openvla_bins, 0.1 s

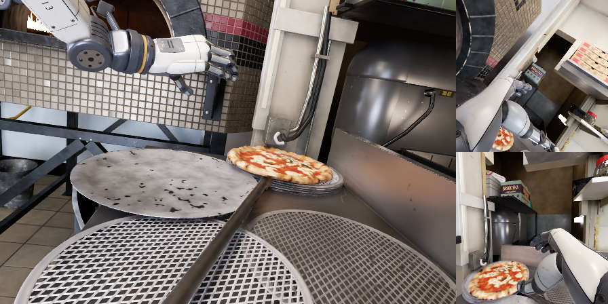R -39 -142 575, 37 37 85, 87 -45 -19, 75, tips 15 2 124, 21 91 126, 4 92 125, -12 92 122, -27 94 107. L -292 -382 636, 85 22 -48, -52 52 -68, 96, tips 15 12 123, 21 -106 124, 4 -106 125, -13 -107 122, -28 -104 102. Camera 1133, 16 -95 -26

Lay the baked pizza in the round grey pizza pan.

134 128 135 117 121 124 197 128 128 128 128 128 128 128 128 128 128 128 128 128 128 128 128 128 128 128 128 128 255 128 128 128 128 128 128 128 128 128 128 128 128 128 128 128
